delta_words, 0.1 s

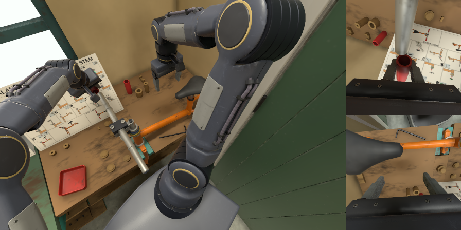R -20 491 480, 0 100 0, -82 0 -58, 90. L -331 518 473, -9 86 50, -78 26 -58, 30. Base. Camera 1511, 0 84 55, 100 0 0

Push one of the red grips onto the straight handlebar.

R right 0 L right 12 down 2 away 2 tipaway 2 cw 1 tipleft 1 close 11 B500500500
